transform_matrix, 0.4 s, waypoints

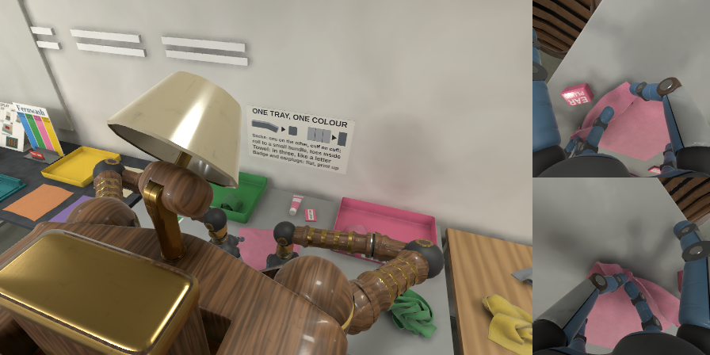R 457 -82 851, -1 0 -100, 5 100 0, 2, tips 0 0 176, 115 0 177, -1 21 176, -115 0 177. L 433 142 871, 5 -6 -100, 0 100 -6, 47, tips 0 33 179, 146 0 158, 0 -33 179, -146 0 157. Base. Camera -244 -282 1908, 75 29 -60, 35 -94 -1
right matrix: -0.999 0.048 -0.005 0.457 0.048 0.999 -0.001 -0.082 0.005 -0.002 -1.000 0.851; gripper: 0.002; thumb: 0.000 0.000 0.176; index: 0.115 0.000 0.177; middle: -0.001 0.021 0.176; ring: -0.115 0.000 0.177
left matrix: -0.999 -0.003 0.048 0.433 -0.006 0.998 -0.065 0.142 -0.048 -0.065 -0.997 0.871; gripper: 0.047; thumb: 0.000 0.033 0.179; index: 0.146 0.000 0.158; middle: 0.000 -0.033 0.179; ring: -0.146 0.000 0.157
base: 0.000 0.000 0.000

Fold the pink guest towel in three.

right matrix: -0.999 0.048 -0.005 0.456 0.048 0.999 -0.002 -0.082 0.005 -0.002 -1.000 0.851; gripper: 0.000; thumb: 0.000 0.011 0.168; middle: 0.000 0.006 0.167
left matrix: -1.000 -0.005 0.029 0.447 -0.012 0.965 -0.263 0.160 -0.026 -0.263 -0.964 0.873
